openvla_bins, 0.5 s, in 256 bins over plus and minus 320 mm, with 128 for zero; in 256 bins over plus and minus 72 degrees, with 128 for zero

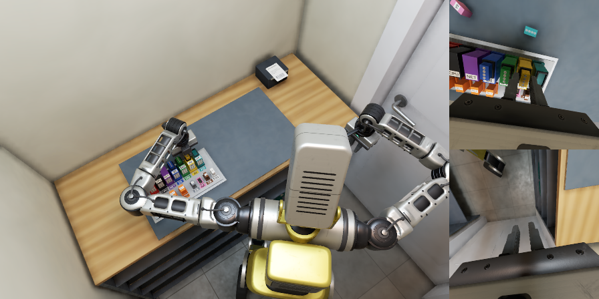R 487 -11 1243, 7 48 88, -60 -68 42, 20. L -157 22 1353, 7 48 88, 85 -49 20, 23. Base. Camera 1301, -6 -48 -88

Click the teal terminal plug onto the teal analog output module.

128 128 128 128 128 128 45 118 112 127 128 130 131 101 128 128 128
